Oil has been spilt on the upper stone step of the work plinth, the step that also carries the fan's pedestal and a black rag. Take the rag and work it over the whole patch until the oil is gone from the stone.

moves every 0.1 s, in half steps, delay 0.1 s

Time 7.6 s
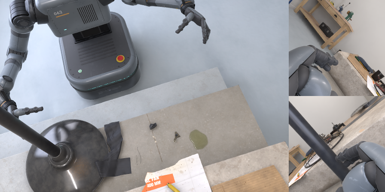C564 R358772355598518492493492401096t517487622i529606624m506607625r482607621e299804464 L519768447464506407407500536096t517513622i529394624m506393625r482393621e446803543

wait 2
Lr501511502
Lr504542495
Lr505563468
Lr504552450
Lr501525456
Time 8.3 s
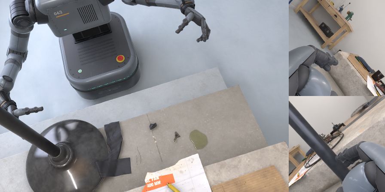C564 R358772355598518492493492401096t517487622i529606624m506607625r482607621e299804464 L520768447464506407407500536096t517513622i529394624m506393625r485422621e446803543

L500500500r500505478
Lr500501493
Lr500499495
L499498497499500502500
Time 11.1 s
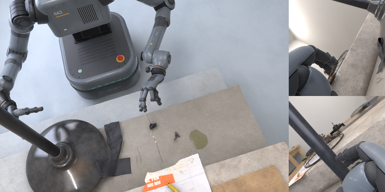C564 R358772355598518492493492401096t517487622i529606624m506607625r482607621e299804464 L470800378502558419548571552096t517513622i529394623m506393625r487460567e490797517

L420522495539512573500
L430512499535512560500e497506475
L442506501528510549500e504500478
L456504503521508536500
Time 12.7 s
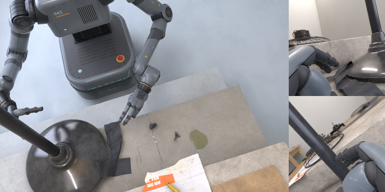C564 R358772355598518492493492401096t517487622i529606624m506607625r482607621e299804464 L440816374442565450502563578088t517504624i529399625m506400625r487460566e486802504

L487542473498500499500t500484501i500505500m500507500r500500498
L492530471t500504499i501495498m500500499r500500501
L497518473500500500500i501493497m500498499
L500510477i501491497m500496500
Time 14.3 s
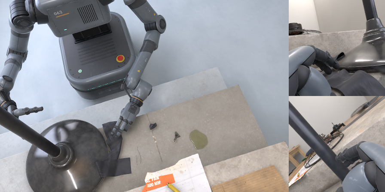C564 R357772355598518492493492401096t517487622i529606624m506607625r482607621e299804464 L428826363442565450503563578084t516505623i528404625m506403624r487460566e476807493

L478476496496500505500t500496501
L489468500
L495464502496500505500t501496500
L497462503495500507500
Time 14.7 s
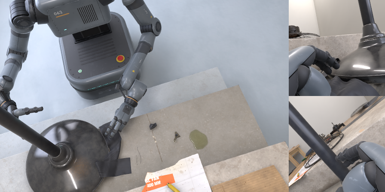C564 R357772355598518492493492401096t517487622i529606624m506607625r482607621e299804464 L423822362441563449502564577083t516503624i528404625m506403624r487460567e471810492

L495464502493500506500
L493472502487500512500
L491480501481502521500t500502500
L491488501479502526500t500503500
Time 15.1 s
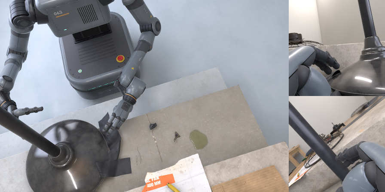C564 R357772355598518492493492401096t517487622i529606624m506607625r482607621e299804464 L422815363438557446499567574080t517500624i528404625m506403624r487460567e472809493

L500498500479498526500e619406434
L509504499480498524500
L509500499483500523500
L499498502488502515500
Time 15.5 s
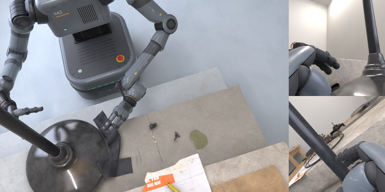C564 R358772355598518492493492401096t517487622i529606624m506607625r482607621e299804464 L421812362429534438484578561083t517503624i528404625m506403624r487460567e492794482

hold
hold
L498498499
hold
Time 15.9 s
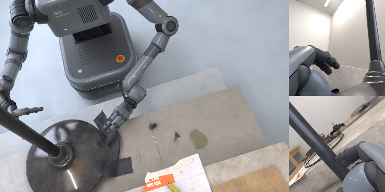C564 R358772355598518492493492401096t517487622i529606624m506607625r482607621e299804464 L421812362427526437479580557083t517503624i528404625m506403624r487460567e492793479

hold
hold
hold
hold
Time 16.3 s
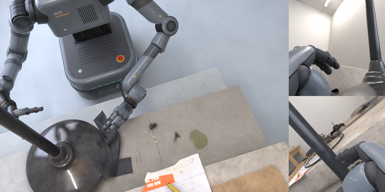C564 R358772355598518492493492401096t517487622i529606624m506607625r482607621e299804464 L421811362427526437479579557083t517503624i528404625m506403624r487460567e492793479

hold
L499502502t500495500i500505500m500505500
L497504503
L497504503m500505500
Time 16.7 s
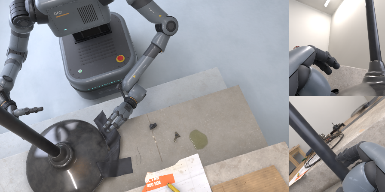C564 R358772355598518492493492401096t517487622i529606624m506607625r482607621e299804464 L421812362427526437479579557081t517502624i528405625m506404624r487460567e492793480

L497504503t500496500i500505500m500505500
L497504503t500496500m500505500
L497504503t500496500i500505500m500505500
L497504503t500496500i500505500m500505500
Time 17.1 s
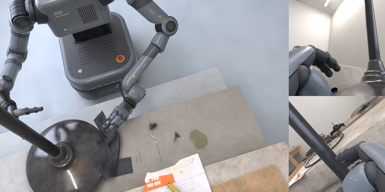C564 R357772355598518492493492401096t517487622i529606624m506607625r482607621e299804464 L420812363427526437479579557068t517496624i527412625m506411624r487460567e492794480

Lt500496500i500505500m500505500
L499502504t500496500i500505500m500505500
L497502503t500496500i500505500m500505500
L497504503t500496500i500505500m500505500
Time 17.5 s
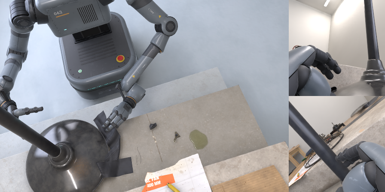C564 R357772355598518492493492401096t517487622i529606624m506607625r482607621e299804464 L419813364427526437479579557058t517492624i527417625m506417625r487460567e491794480

L497504503t500496500i500505500m500505500
L497504503t500496500i500505500m500505500
Lt500496500i500505500m500505500
L497502501t500496500i500505500m500505500
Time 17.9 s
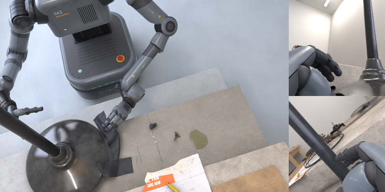C564 R357772355598518492493492401096t517487622i529606624m506607625r482607621e299804464 L418814364427526437479579557047t517487624i526423625m506423625r487460567e491795480

L497504503t500496500i499505500m500505500
L497504503t500495500i499505500m500505500
L497502503t500495500i499505500m500505500
L497502503t500495500i499506500m500505500
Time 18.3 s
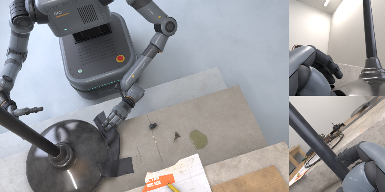C564 R358772355598518492493492401096t517487622i529606624m506607625r482607621e299804464 L418815365427526437479579557036t517482624i526430625m506429625r487460567e491795481

L499502504t500495500i499506500m500505500
L499504502t500495500i499506500m500505500
L499504502t500495500i499506500m500505500
L499502504t500495500i499506500m500505500
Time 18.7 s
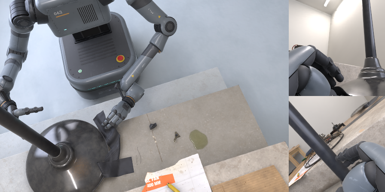C564 R357772355598518492493492401096t517487622i529606624m506607625r482607621e299804464 L418815365427526437479579557024t517476624i525437625m506436625r487460567e491795481

L499502504t500495500i499506500m500505500
L499502504t500495500i499506500m500505500
L499504504t500494500i499507500m500505500
L499502504t500494500i499507499m500505500
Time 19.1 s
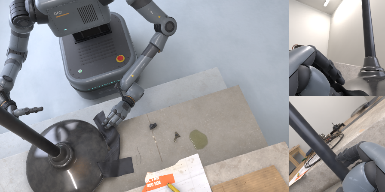C564 R357772355598518492493492401096t517487622i529606624m506607625r482607621e299804464 L417816366427526437479579557011t517471624i524444625m506442625r487460567e490795481

L499502504t500494500i499507499m500505500
L499504504t500494500m500505500
Lt500494500m500506500
L499504502t500493499
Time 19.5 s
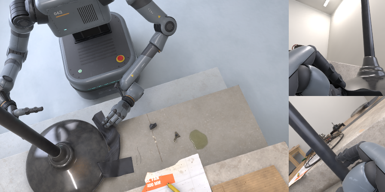C564 R357772355598518492493492401096t517487622i529606624m506607625r482607621e299804464 L417817367427526437479580557000t517465624i524451625m506448625r487460567e490796482

L499502504
Lt502485495i499507497m500506496r500500498
Lt503474489i499513494m500511493r500500497
Lt505465484i499518492m500515491
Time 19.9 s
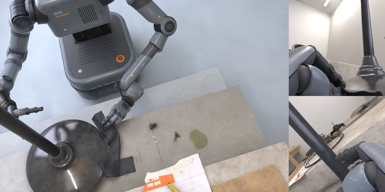C564 R357772355598518492493492401096t517487622i529606624m506607625r482607621e299804464 L417817368427526437479580557000t516464625i524451624m506451625r487460567e490796482

Lm500514491r500500497
Lr500500497
Lr500500497
Lr500500497
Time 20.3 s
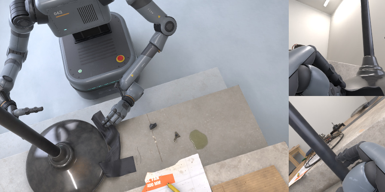C564 R357772355598518492493492401096t517487622i529606624m506607625r482607621e299804464 L417817368427526437479579557000t516463624i524451624m506453624r487460563e490796482

Lr500500497
hold
Lr500499497
hold
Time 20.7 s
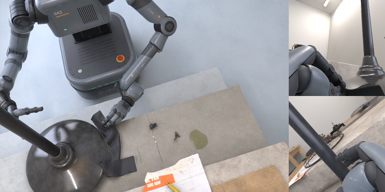C564 R357772355598518492493492401096t517487622i529606624m506607625r482607621e299804464 L417817367427526437479579557000t516462624i524451624m506453624r487460560e490796482

hold
Lr500499499
Lr500498499
hold
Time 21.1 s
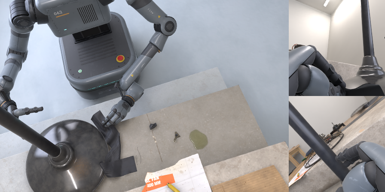C564 R357772355598518492493492401096t517487622i529606624m506607625r482607621e299804464 L417817367427526437479579557000t516462624i524451624m506453624r487459557e490796482

hold
hold
hold
hold
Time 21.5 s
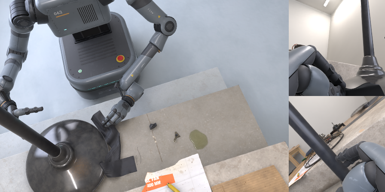C564 R357772355598518492493492401096t517487622i529606624m506607625r482607621e299804464 L417817367427526437479579557000t516462624i524451624m506453624r486457556e490796482

hold
hold
hold
hold
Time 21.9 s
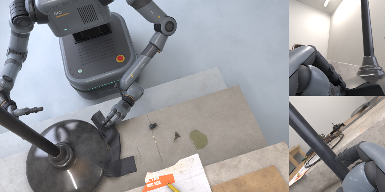C564 R357772355598518492493492401096t517487622i529606624m506607625r482607621e299804464 L417817367427526437479579557000t516462624i524451624m506453624r486457556e490796482

hold
hold
hold
hold
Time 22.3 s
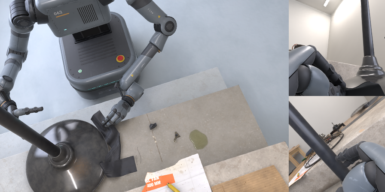C564 R357772355598518492493492401096t517487622i529606624m506607625r482607621e299804464 L417817367427526437479579557000t516462624i524451624m506453624r486457556e490796482

hold
L501482496e507494498
L505460491e510492502
L509440486e511492504
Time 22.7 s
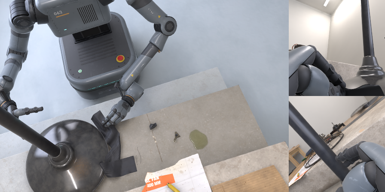C564 R358772355598518492493492401096t517487622i529606624m506607625r482607621e299804464 L417816367427526437479579557000t516462624i524451624m506453624r486457556e491795482

L511430483e510494506
L511422483504500500500e504500512
L510422485509502499500e501502515
L505434491511504498500e539452481
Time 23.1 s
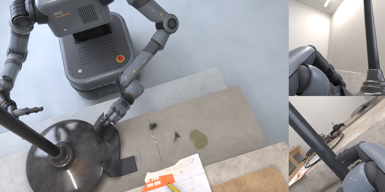C564 R357772355598518492493492401096t517487622i529606624m506607625r482607621e299805464 L419801364427527437479579558000t516462624i524451624m506453624r486457556e493794484

L508454497514502497500e573400455
L512466496516502498500e567390455
L510468495518502498500e547402462
L511458494520502497500
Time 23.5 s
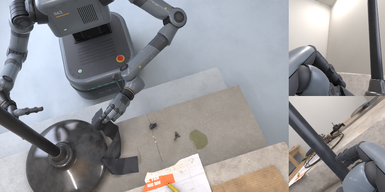C564 R358772355598518492493492401096t517487622i529606624m506607625r482607621e299804464 L421790362426534442482573566000t516462624i524451624m506453624r486457556e503779477

L514438492527504495500
L516426491532506495500
L516432491527506495500
L511444494523504496500
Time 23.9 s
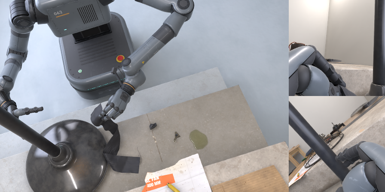C564 R357772355598518492493492401096t517487622i529606624m506607625r482607621e299804464 L423778361426546451485560579000t516462624i524451624m506453624r486457556e511750469

L509450493520504497500
L509448493520504497500
L510446495521504495500
L512444496523504496500
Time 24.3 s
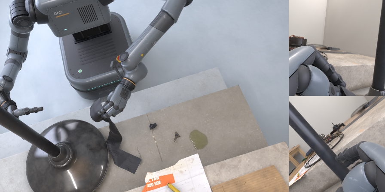C564 R358772355598518492493492401096t517487622i529606624m506607625r482607621e299804464 L425767360425554462489547588000t516461624i524451625m506453624r486457556e508723466

L515436499521502495500
L519418505516498498500
L521400512511494500500
L520396520506492500500
